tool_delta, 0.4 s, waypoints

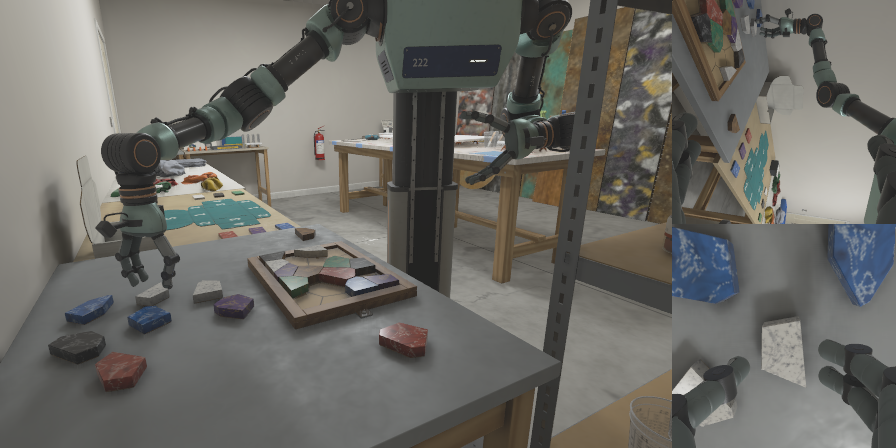R -357 284 671, 0 100 -1, -93 0 37, 53, tips 0 -35 146, 12 34 147, -12 35 147. L 307 77 892, -99 15 -4, -15 -99 3, 126, tips 0 75 145, 12 -74 147, -12 -74 147. Base. Camera 328, -1 27 96, 100 3 0

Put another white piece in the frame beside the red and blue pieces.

R500499521500500500483t500510500i500491500m500492500 L500500500500500500500 B500500500
